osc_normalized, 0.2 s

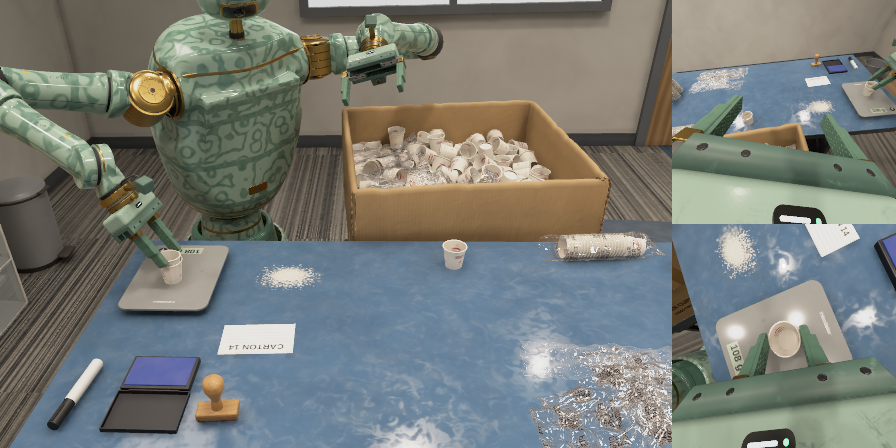R 427 -390 79, 44 32 -84, 58 -82 0, 43. L 496 94 297, 64 -67 -37, -77 -57 -29, 110. Camera 1376 -778 691, -66 57 -50, 67 75 -3

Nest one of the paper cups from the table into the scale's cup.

[0.000, 0.000, 0.000, 0.000, 0.000, 0.000, 0.24, 0.000, 0.000, 0.000, 0.000, 0.000, 0.000, -1.00]
